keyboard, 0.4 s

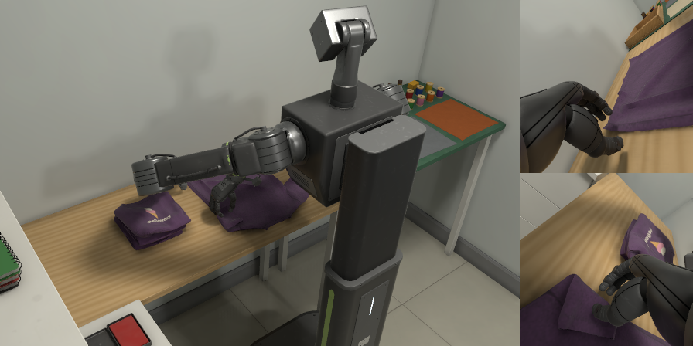R -69 1134 1336, 11 99 5, -88 12 -46, 21, tips 13 25 104, 18 57 105, 4 59 105, -10 58 102, -23 60 92. L -214 1140 1501, 14 93 35, -31 38 -87, 33, tips 13 -16 104, 17 -62 106, 3 -62 106, -10 -63 102, -23 -64 92. Base. Camera 1181, 2 59 81, 100 -3 0

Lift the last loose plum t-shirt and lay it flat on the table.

R> a9 f14 s4 i3 e1 l6 thumb 0 -5 2 index 0 2 0 middle 0 -2 0 L> f7 w4 q1
